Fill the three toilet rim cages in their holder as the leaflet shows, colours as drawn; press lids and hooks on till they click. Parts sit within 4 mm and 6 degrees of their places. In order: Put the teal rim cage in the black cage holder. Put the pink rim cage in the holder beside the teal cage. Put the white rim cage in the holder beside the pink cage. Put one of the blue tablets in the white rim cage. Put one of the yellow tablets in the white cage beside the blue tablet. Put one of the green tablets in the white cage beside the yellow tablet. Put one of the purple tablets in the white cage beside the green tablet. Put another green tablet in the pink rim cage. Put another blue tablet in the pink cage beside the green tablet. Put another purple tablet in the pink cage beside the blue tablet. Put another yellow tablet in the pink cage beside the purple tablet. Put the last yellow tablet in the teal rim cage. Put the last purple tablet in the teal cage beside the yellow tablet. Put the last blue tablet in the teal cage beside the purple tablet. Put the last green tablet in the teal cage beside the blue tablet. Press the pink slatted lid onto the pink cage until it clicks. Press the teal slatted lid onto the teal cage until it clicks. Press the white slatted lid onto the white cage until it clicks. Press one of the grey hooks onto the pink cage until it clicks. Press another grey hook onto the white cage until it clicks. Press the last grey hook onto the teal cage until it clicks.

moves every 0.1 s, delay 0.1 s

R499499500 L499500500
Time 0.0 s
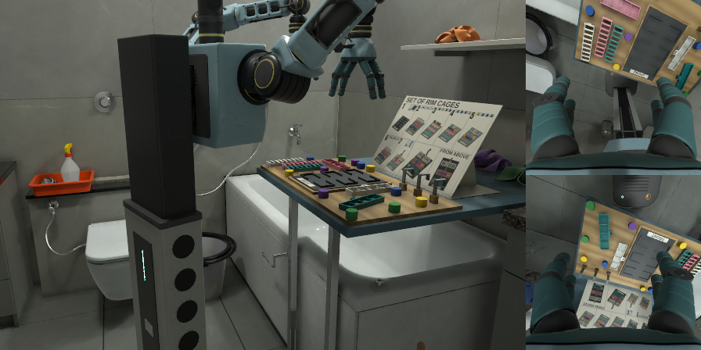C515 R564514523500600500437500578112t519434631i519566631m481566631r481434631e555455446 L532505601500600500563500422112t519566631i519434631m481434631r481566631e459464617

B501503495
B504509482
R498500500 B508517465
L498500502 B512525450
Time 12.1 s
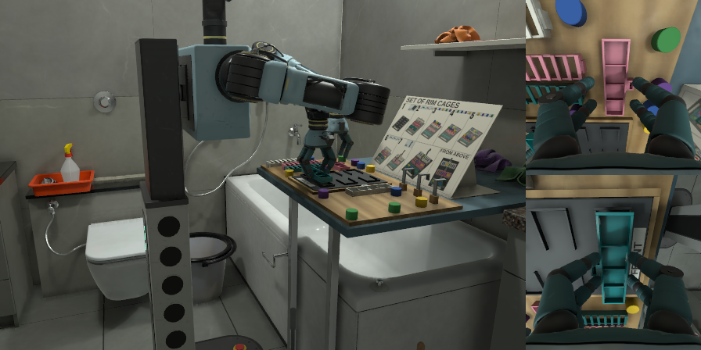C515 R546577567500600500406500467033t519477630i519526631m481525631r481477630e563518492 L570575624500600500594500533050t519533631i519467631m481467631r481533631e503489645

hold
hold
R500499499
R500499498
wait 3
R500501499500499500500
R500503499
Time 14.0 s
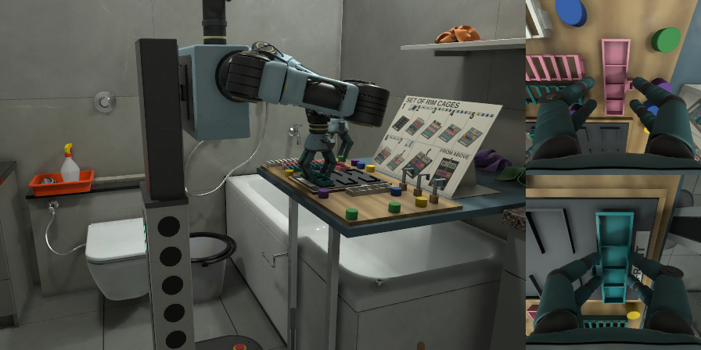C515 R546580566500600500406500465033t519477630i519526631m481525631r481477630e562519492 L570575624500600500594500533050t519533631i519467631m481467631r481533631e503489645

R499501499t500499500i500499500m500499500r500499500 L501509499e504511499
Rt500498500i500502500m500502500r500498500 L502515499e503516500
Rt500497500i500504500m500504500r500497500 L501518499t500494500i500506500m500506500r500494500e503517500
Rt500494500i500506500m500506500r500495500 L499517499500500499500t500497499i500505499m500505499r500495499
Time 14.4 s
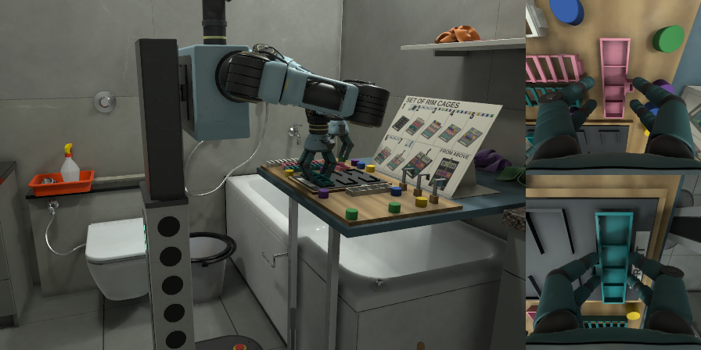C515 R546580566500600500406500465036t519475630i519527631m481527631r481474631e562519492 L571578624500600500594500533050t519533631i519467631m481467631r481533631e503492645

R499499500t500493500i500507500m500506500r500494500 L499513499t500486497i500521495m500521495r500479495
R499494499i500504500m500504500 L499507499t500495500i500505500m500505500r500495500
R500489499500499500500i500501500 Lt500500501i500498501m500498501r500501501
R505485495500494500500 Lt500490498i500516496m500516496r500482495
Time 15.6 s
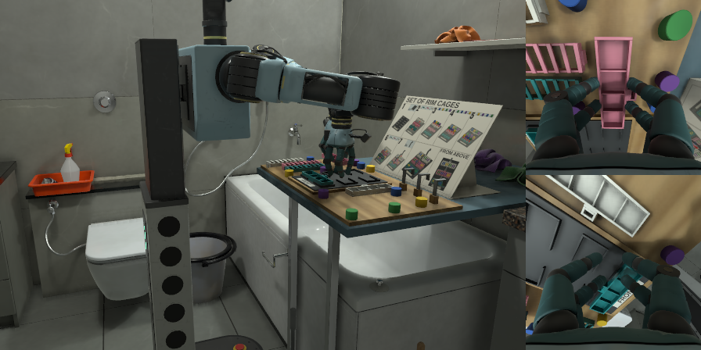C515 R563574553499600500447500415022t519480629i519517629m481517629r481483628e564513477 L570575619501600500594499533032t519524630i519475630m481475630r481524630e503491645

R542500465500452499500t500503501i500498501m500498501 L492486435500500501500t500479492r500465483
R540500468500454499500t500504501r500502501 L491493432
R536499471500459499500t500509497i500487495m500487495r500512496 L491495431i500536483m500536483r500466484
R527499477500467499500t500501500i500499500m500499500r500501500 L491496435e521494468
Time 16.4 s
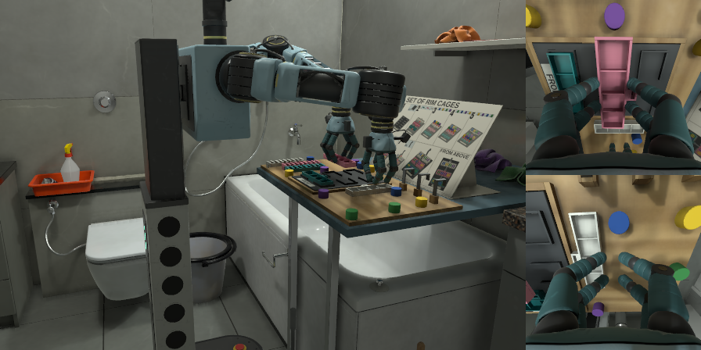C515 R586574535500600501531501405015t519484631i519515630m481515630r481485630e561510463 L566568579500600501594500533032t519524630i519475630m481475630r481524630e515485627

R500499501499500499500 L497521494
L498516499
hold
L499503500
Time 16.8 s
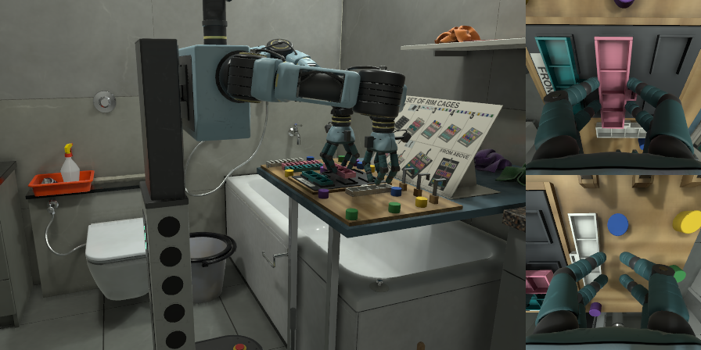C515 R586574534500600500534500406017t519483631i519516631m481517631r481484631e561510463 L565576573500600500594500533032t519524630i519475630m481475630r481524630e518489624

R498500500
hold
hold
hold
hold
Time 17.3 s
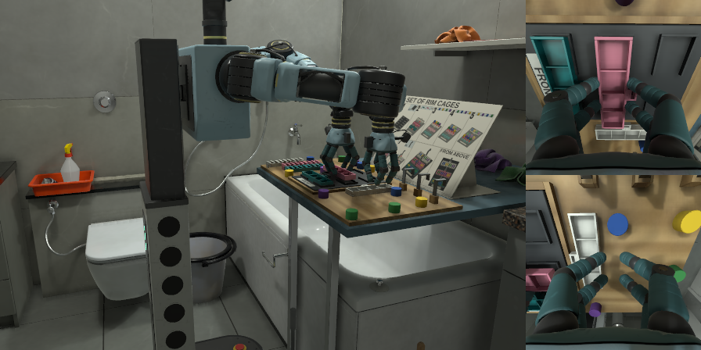C515 R586574534500600500534500406017t519483631i519516631m481517631r481484631e561510463 L565577573500600500594500533032t519524630i519475630m481475630r481524630e518489624

hold
R498499501
hold
hold
R499499501
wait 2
L500501501
L501503501499500500500
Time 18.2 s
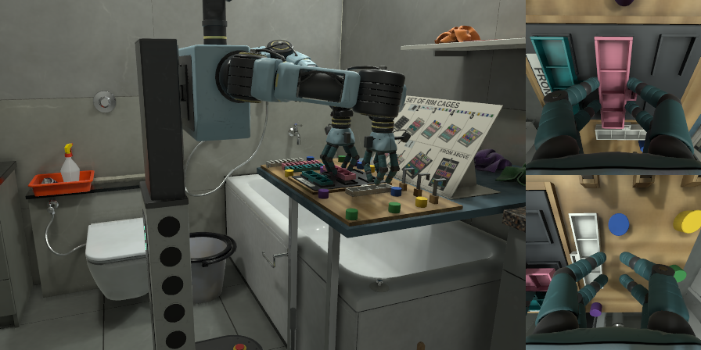C515 R586574535500600500534500406017t519483631i519516631m481517631r481484631e561510463 L565577573500600500594500533032t519524630i519475630m481475630r481524630e518489624

L500506501
L499507501
L499506501
L499505500
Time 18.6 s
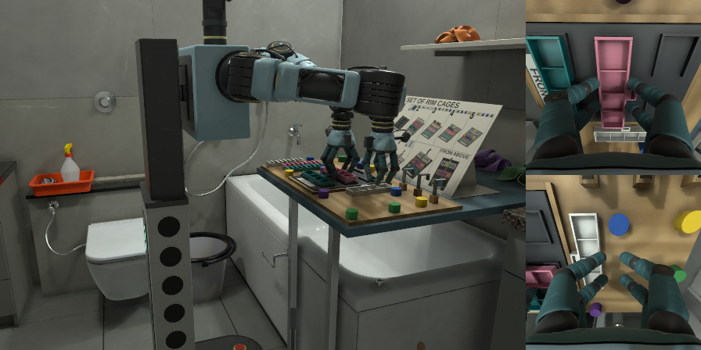C515 R586574535500600500534500406017t519483631i519516631m481517631r481484631e561510463 L565579573500600499594500533032t519524630i519475630m481475630r481524630e518491624

hold
hold
hold
hold
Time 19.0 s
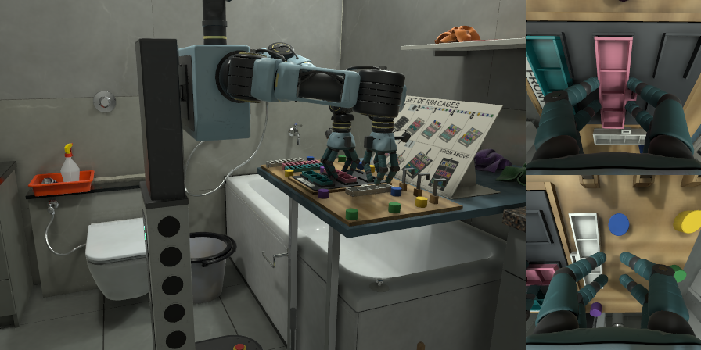C515 R586574535500600500534500406017t519483631i519516631m481517631r481484631e561510463 L565580573500600499594500533032t519524630i519475630m481475630r481524630e518491624

R496502506 L498500501t500490497i500520493m500520493r500482494
R494505512 Lt500500501i500500501m500500501r500500501
R493508516 L499501501t500502500i500498500m500498500r500502500
R493509515 Lt500503500i500496500m500496500r500504500
R495508511 Lt500505500i500495500m500495500r500506500
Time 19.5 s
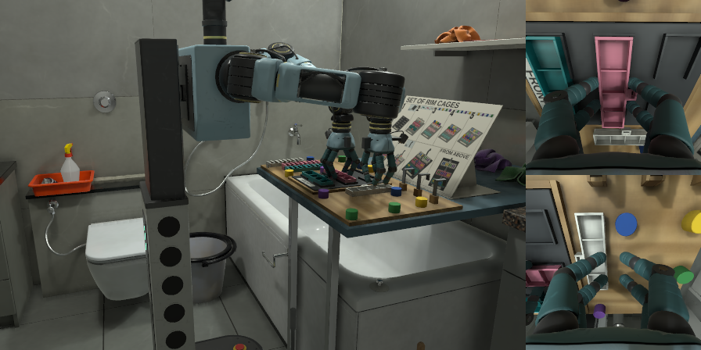C515 R585576538500600500533500406017t519483631i519516631m481517631r481484631e562511466 L565580573500600499594500533036t519526631i519474631m481474631r481526631e518491624

R497506505 L499499500t500506500i500494500m500494500r500507500
R498504502 L499494500t500504501m500496500r500504500
R499502500 L498488501500499500500i500498500
R499501500 L497484509500496500500
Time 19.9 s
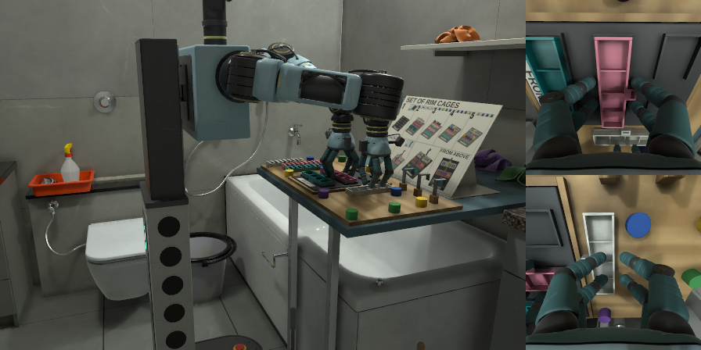C515 R584578541500600500533500406017t519483631i519516631m481517631r481484631e562512468 L565580573500600499594500533048t519532630i519468631m481468631r481532631e518491624

L495483520500492500500t500496500i500504500m500504500r500496500
L493487537500484500500t500492498i500511498m500511498r500489498
L490493552500478500500t500497500i500504500m500504500r500496500
L488497564500472500500t500491498i500513497m500513497r500487497
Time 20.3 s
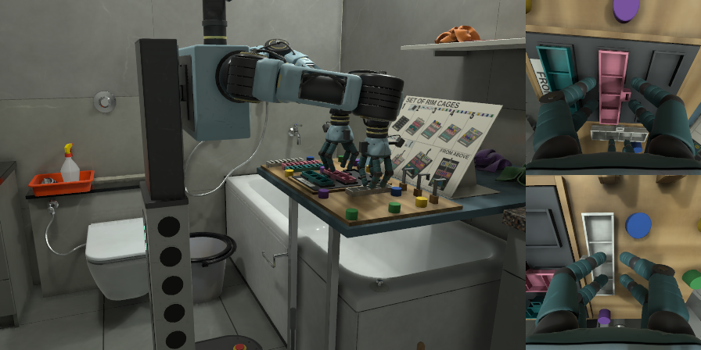C515 R584579540500600500533500406017t519483631i519516631m481517631r481484631e562513468 L565575577500600499592500539045t519530631i519469631m481469631r481531631e515488629

L486499571501469500500t500502501i500498501m500498501r500502501e468493537
L486499574501468501500t500502501e465498537
L486499575501468501500e463506537
L486500575500467501500e461513536
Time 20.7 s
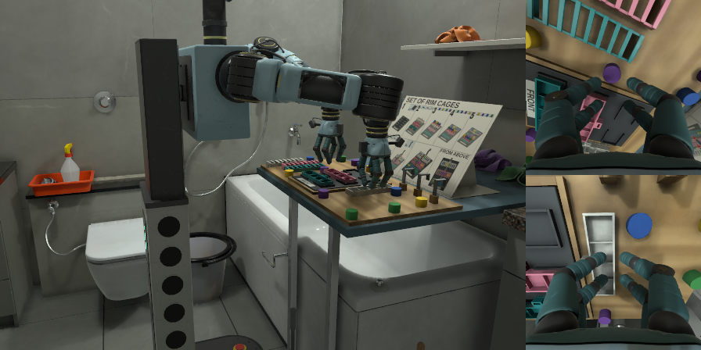C515 R584579541500600500534500406017t519483631i519516631m481517631r481484631e562513468 L561574602501600499571500570035t519526631i519475630m481475630r481525630e504485642

L485500575501467501500e461517532
L486500571501469501500r500501500
L487500564501472501500
L490502550501478500500
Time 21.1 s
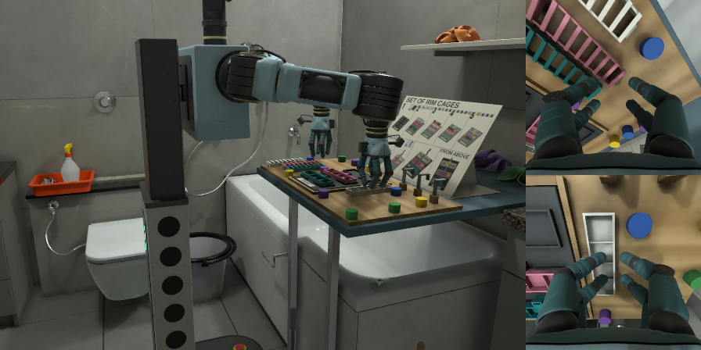C515 R584579541500600500533500406017t519483631i519516631m481517631r481484631e562513468 L557574625500600499543501590039t519528631i519473631m481473631r481527631e490490654

L493505534501485500500e488512508
L496506519501492500500e496511504
L498506508e499509502
L499505502
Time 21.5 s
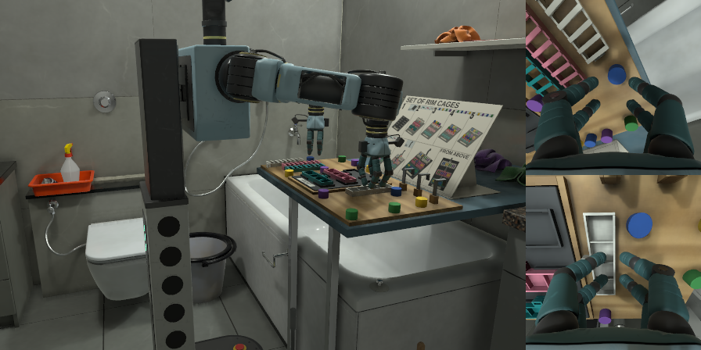C515 R584579541500600500533500406017t519483631i519516631m481517631r481484631e562513468 L554575642500600499519501598039t519528631i519473631m481473631r481528631e484493658

L499503499
L499502499
hold
hold
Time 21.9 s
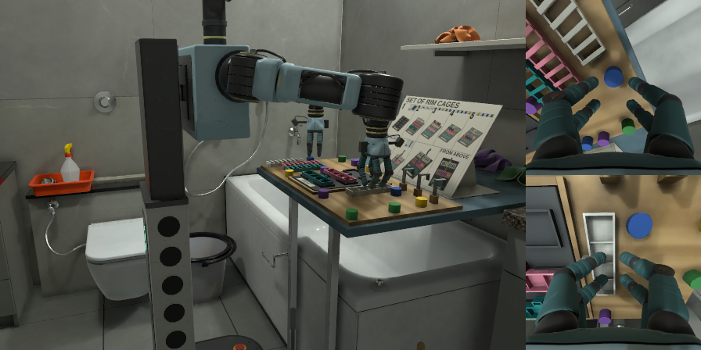C515 R584579541500600500534500406017t519483631i519516631m481517631r481484631e562513468 L554577643500600500518500598039t519528631i519473631m481473631r481528631e483495658

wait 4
R499500498 L499499498
hold
hold
hold
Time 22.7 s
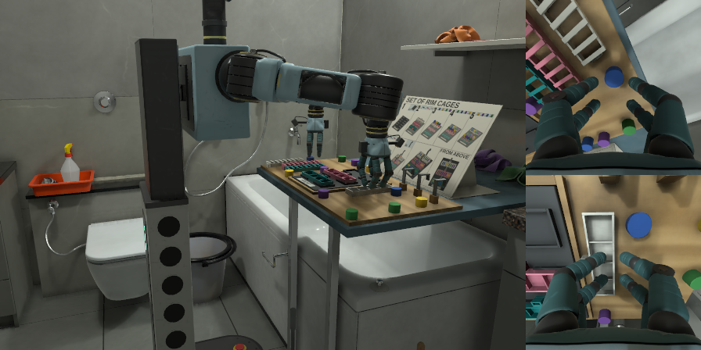C515 R584579540500600500534500406017t519483631i519516631m481517631r481484631e562513468 L554577642500600500518500598039t519528631i519473631m481473631r481528631e484495658

hold
R500504499
R500510499501499500500
R500512499
R499511499t500504500i500496500m500495500r500505500
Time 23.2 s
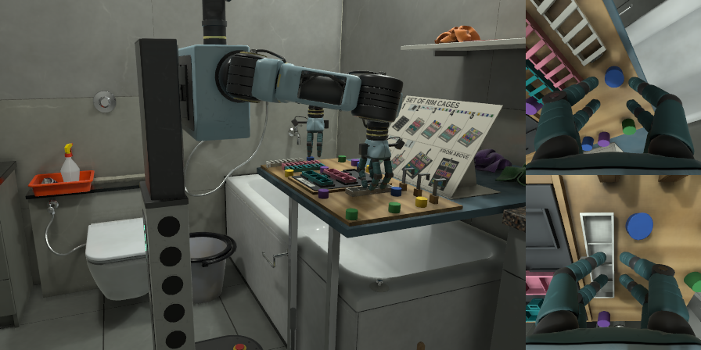C515 R584581540500600500534500406017t519483631i519516631m481517631r481484631e562513468 L554577642500600500518500598039t519528631i519473631m481473631r481528631e484495658

R499507499
Rt500504500i500496500m500495500r500505500
Rt500504500i500496500m500495500r500505500
Rt500504500i500496500m500495500r500505500
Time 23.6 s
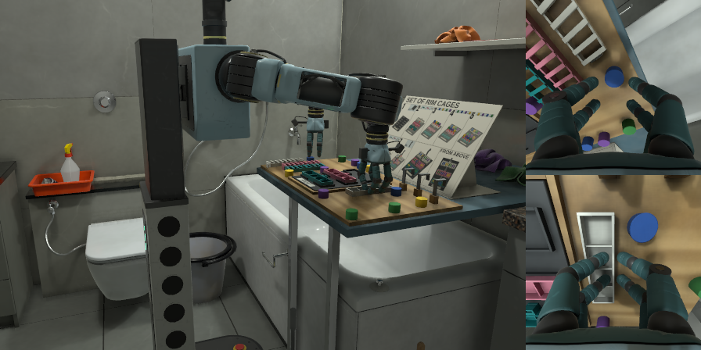C515 R584583540500600500534501406009t519487631i519512631m481512631r481488631e562514468 L554577642500600500518500598039t519528631i519473631m481473631r481528631e484495658

Rt500504500i500496500m500495500r500505500
Rt500504500i500496500m500495500r500505500
Rt500504501i500496501m500499500r500501500
Rt500502500i500501500
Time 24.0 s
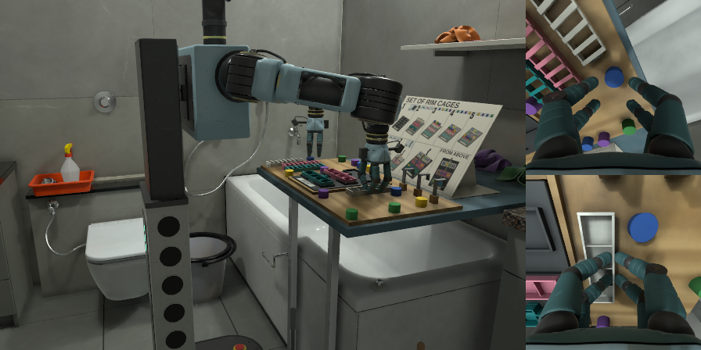C515 R584583540500600501534501406002t519491631i519509631m481508632r481492632e562514468 L554577642500600500518500598039t519528631i519473631m481473631r481528631e484495658

Rt500510495i500484492m500482491r500518491
Rt500520487i500469478m500466477r500533478
Rt500527480i500460466m500458464r500541465
Rt500526482i500461467m500459465r500540466
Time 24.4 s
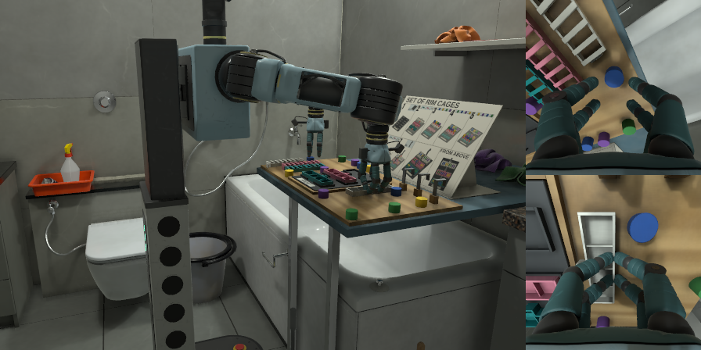C515 R584583540500600500534501406000t519494630i519507630m481507631r481494631e562514468 L554577642500600500518500598039t519528631i519473631m481473631r481528631e484495658

R499496499t500525483
R499492499500500500500r500539467
R499484499
R499478500500501500500
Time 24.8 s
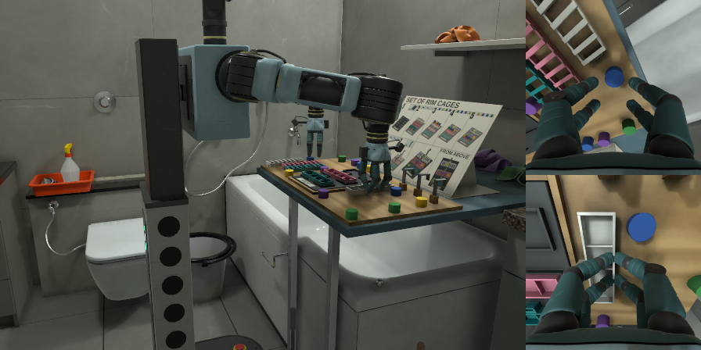C515 R584582540500600500534500406000t519495629i519507630m481506631r481494631e562514468 L554577642500600500518500598039t519528631i519473631m481473631r481528631e484495658

R499475505500506500500
R498477510500513500500e504490511
R497484520500524500500e505493519
R496492528500533500500e505498526
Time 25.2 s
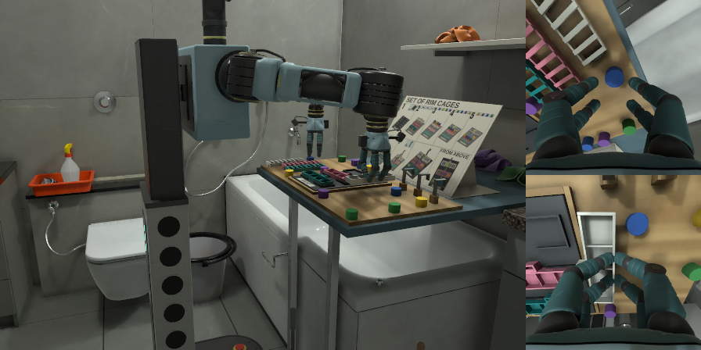C515 R584575542500600500528500404000t519495629i519507630m481506631r481494631e562511468 L554577642500600500518500598039t519528631i519473631m481473631r481528631e484495658

R494497534500541500500e505501534
R494499538500546500500
R493499540500548500500
R493499540500549500500
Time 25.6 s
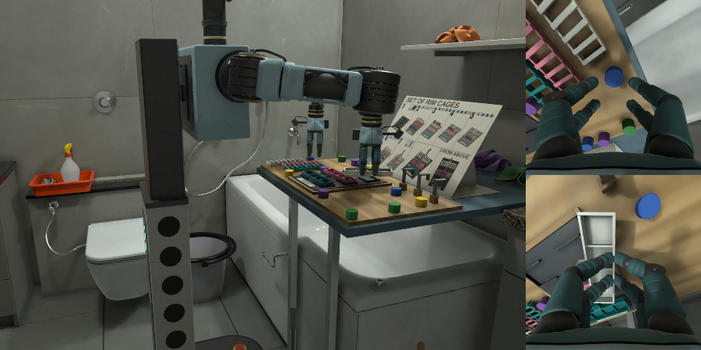C515 R583573554500600500476500403000t519495629i519507630m481506631r481494631e564511479 L554577642500600500518500598039t519528631i519473631m481473631r481528631e484495658

R493499540500549499500
R494500540500549499500
R494500537500546499500
R494500533501542499500
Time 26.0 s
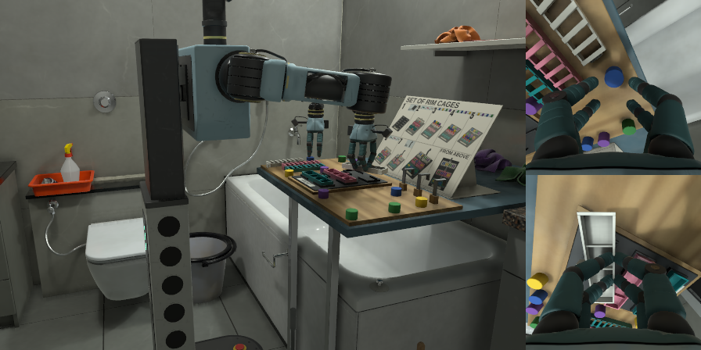C515 R581573569499600499427499432000t519495629i519507630m481506631r481494631e564512493 L554577642500600500518500598039t519528631i519473631m481473631r481528631e484495658

R495503526501533499500
R497507518501523500500
R498510509501513500500
R499510503
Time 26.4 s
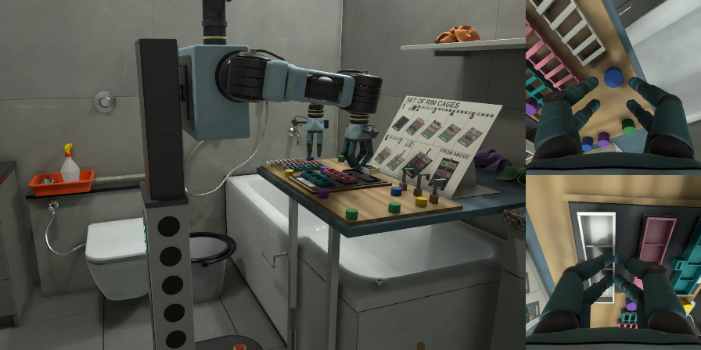C515 R580575578499600500407499464000t519495629i519507630m481506631r481494631e561513503 L554577643500600500518500598039t519528631i519473631m481473631r481528631e484495658

R499508499
hold
R499502498
R499500499
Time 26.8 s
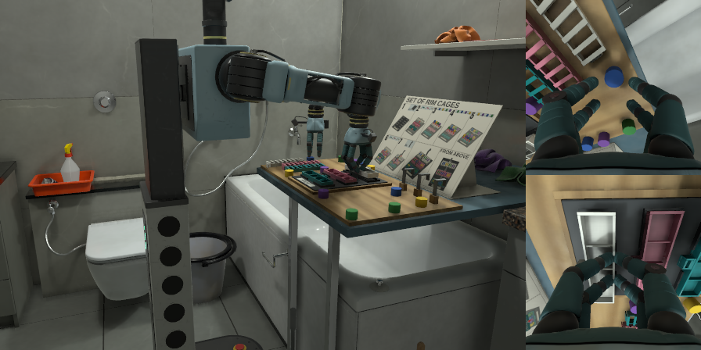C515 R580577578500600500406500467000t519495629i519507630m481506631r481494631e561514504 L554577642500600500518500598039t519528631i519473631m481473631r481528631e484495658

hold
hold
R500500499500499500500
R500502499500498501500
R500504499
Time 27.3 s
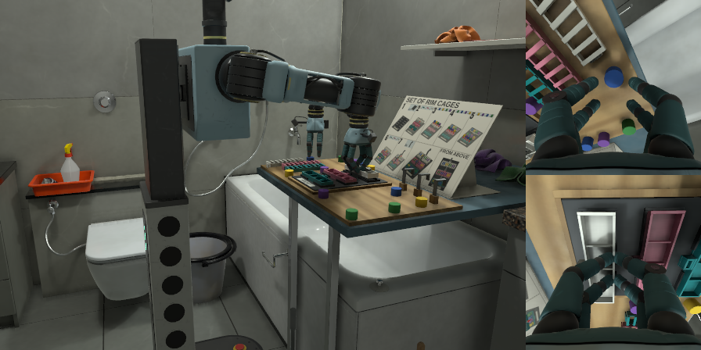C515 R580578578500600500406500466000t519495629i519507630m481506631r481494631e561515504 L554577642500600500518500598039t519528631i519473631m481473631r481528631e484495658

R499506498
R499505498
R499504498
hold
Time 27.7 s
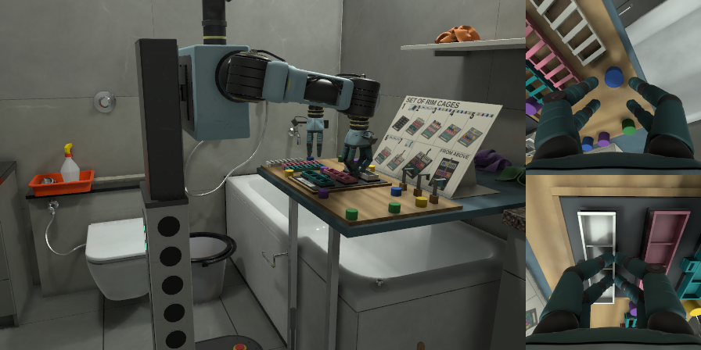C515 R580579579499600501406499465000t519495629i519507630m481506631r481494630e561515504 L554577642500600500518500598039t519528631i519473631m481473631r481528631e484495658

hold
R499503498
hold
Rt500524484i500461467
hold
R499502498
R499501498
R499500497
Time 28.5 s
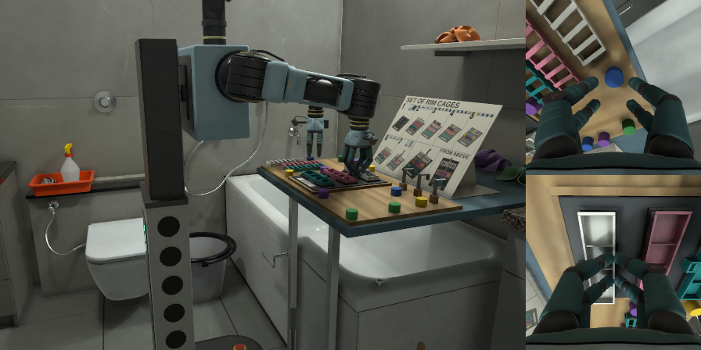C515 R580579578499600502406499465000t519495630i519507630m481506631r481494630e561516504 L554577642500600500518500598039t519528631i519473631m481473631r481528631e484495658

R499500496
R499501496
hold
R499501498
R499501499
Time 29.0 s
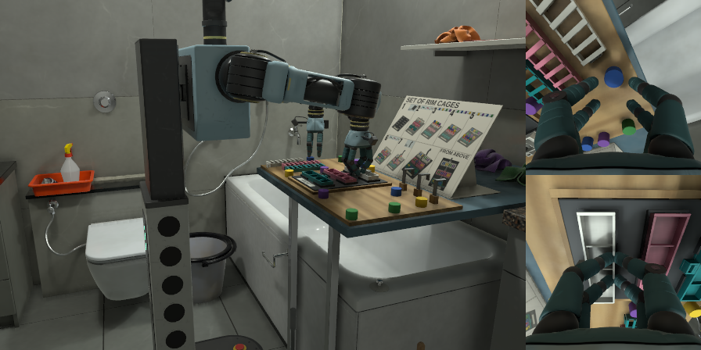C515 R580580578499600500406499465000t519495629i519507630m481506631r481494630e561516504 L554577643500600500518500598039t519528631i519473631m481473631r481528631e484495658

hold
hold
hold
R499501499t500518489i500468477m500467475r500531478 L501505499
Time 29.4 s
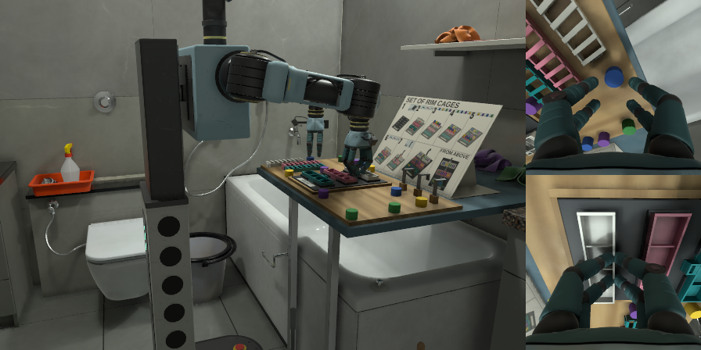C515 R580580578499600500406499465000t519495629i519507630m481506631r481494630e561516504 L554577642500600500518500598039t519528631i519473631m481473631r481528631e484495658

Rt500507497i500488494m500487494r500512494 L502511499500499500500t500495500i500505500m500505500r500495500
Rt500499500i500501500m500501500r500499500 L502513499
Rt500497500i500503500m500503500r500497500 L501512499t500494500i500505500m500505500r500495500
Rt500496500i500505500m500505500r500496500 Lt500495500i500505500m500505500r500495500
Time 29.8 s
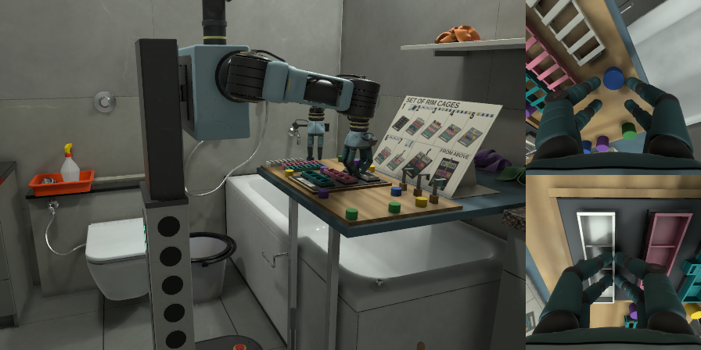C515 R580580578499600500406499465000t519493630i519508631m481508631r481492631e561516504 L555581643500600500517500598031t519524631i519476631m481476631r481524631e485496658

Rt500491500i500508500m500509499r500491500 L499502498t500496499i500505499m500505499r500496499
R499495498t500492501i500508501m500509500r500490500 L500496495501502500500t500490496i500515495m500515495r500485495
R499489497501499500500t500495501i500505501m500505500r500490500 L503489491501505500500t500484494i500523491m500522491r500478491
R500484490501495500500r500496500 L508476482500509500500t500486495m500518493r500482493
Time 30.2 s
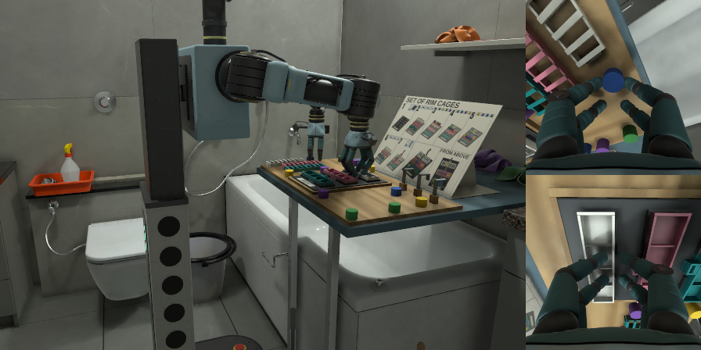C515 R580580578499600500406499465016t519484631i519516631m481516631r481484631e561516504 L555581642500600500519500598024t519519630i519479631m481486629r481515629e486497658

R501483480500489500500t500494500i500506500m500506500r500494500 L513466472500515500500t500488496i500521493m500509497r500491497
R502488465500481500500t500494500 L519466458500522500500t500491498i500516495m500500501r500500501
R502494451500473500500t500494500i500505500 L525472446500529500500t500493498i500512496m500497502r500503502
R503498439500466500500t500492500i500508500m500508500r500493500 L529477437500533500500t500495499i500509497m500494502r500506502e540491472
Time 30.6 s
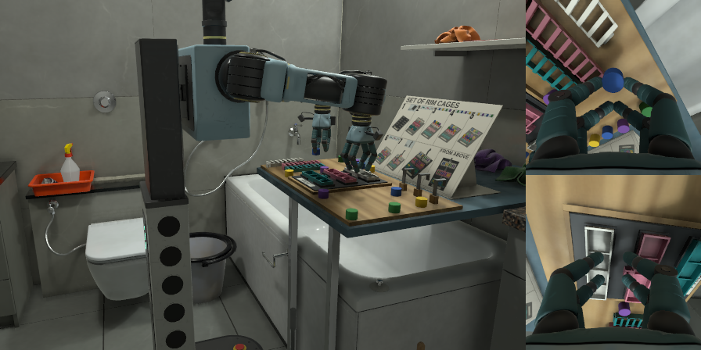C515 R580575571499600500413500451026t519479631i519521631m481521631r481478631e563513498 L560571632500600500538500593024t519519631i519479631m481493627r481507627e489493655

R503500432499461500500m500506500 L531479432500536500500t500496499i500507498m500493502r500507502e543492466
R503501429499459500500 L531479430500537500500t500497499i500506498m500493502r500507502e543493461
R502501428499459501500 L531481431500537500500t500498500i500504499m500494502r500506502
R502501428499459501500 L528490435499535500500i500505499
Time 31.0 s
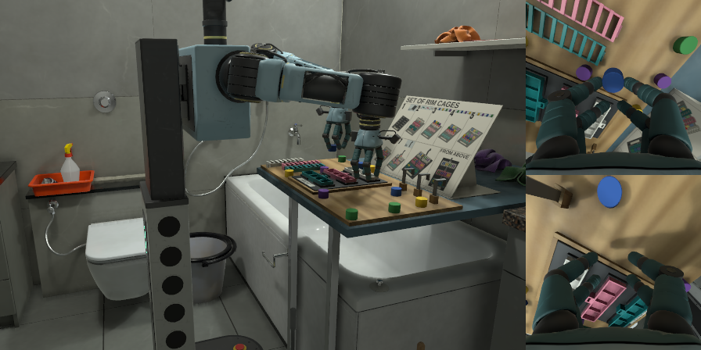C515 R581575551500600500438500421039t519472631i519527631m481527631r481473631e564512476 L569565612499600501569500573025t519520631i519479631m481487629r481513629e503490645

R502501428499459500500 L526501442499531499500t500495499i500508498m500501500r500499500
R503501429500459500500 L520514455499524499500t500494498
R503501430500459500500 L514524469499517499500i500508498
R502501434499461500500 L507527483500510499500t500495499i500507498r500499500
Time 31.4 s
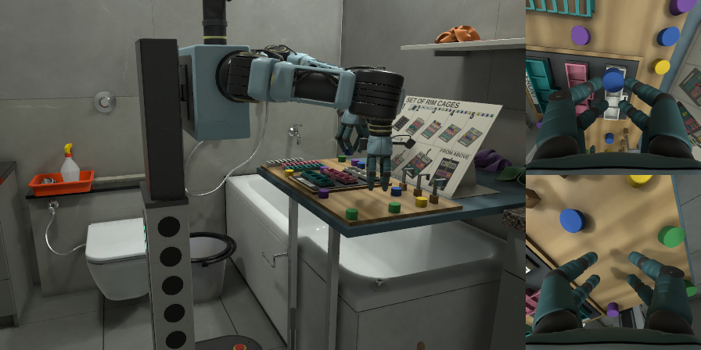C515 R582575526500600500483501402040t519472631i519528631m481528631r481472631e557510454 L579564591499600500591501542025t519520631i519479631m481485629r481515629e515492630

R501501441499465500500 L502525494t500496499i500506498m500499500r500501500
R501502454499473501500 L499517500t500497500i500506499m500498501r500502501
R500502468499481501500 L499510502i500505499m500497501r500503501
R500503482 Lt500497499i500504499m500497501
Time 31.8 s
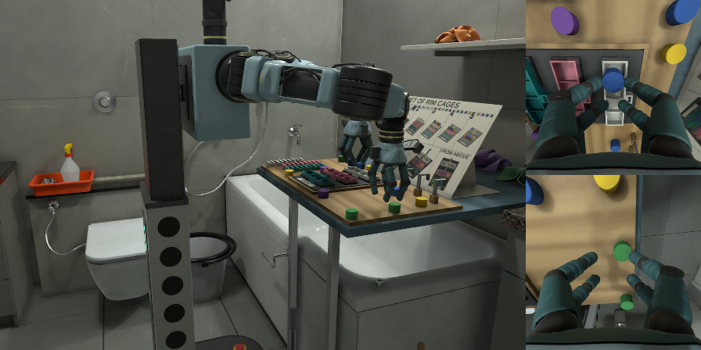C515 R583576504500600501528501404040t519472631i519528631m481528631r481472631e547508438 L581573586499600501594500533026t519520631i519479631m481485630r481515630e518497626

R500503492499495500500 L499501501t500498499
R499503498 Li500503499m500498500r500502500
R499502500
Lt500497499i500505499m500501500r500499500
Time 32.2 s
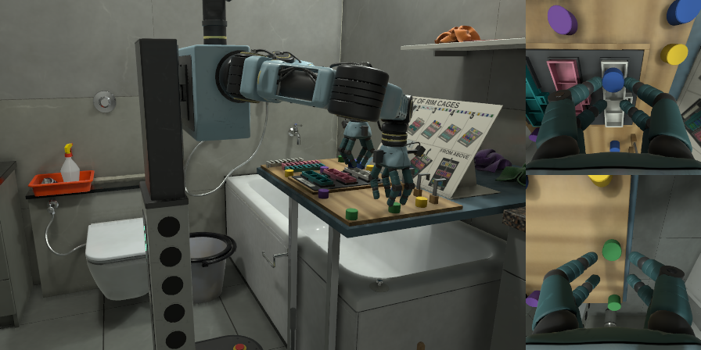C515 R584577501500600500534500406040t519472631i519528631m481528631r481472631e544508436 L581574587500600501594500533026t519521631i519478631m481483630r481518630e518498626

Lt500495499i500509498m500504499r500496499
Lt500493498i500511497m500506498r500494498
hold
Lt500495499i500508498m500501500r500499500
